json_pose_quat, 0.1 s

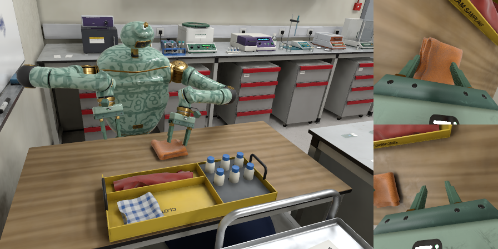R 532 -176 917, 37 4 -93, 10 -99 -1, 45. L 539 103 847, 37 -32 -87, 8 -93 37, 75. Base. Camera 1543 -262 1462, -83 34 -44, 35 93 5
{"right": {"position": [0.532, -0.176, 0.917], "rotation": [0.013, -0.981, -0.049, -0.188], "gripper": 0.045}, "left": {"position": [0.539, 0.103, 0.847], "rotation": [0.179, 0.965, 0.073, 0.176], "gripper": 0.075}, "base": [0.000, 0.000, 0.000]}

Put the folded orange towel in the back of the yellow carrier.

{"right": {"position": [0.532, -0.166, 0.917], "rotation": [0.012, -0.981, -0.045, -0.187]}, "left": {"position": [0.536, 0.105, 0.864], "rotation": [0.161, 0.969, 0.070, 0.174]}}
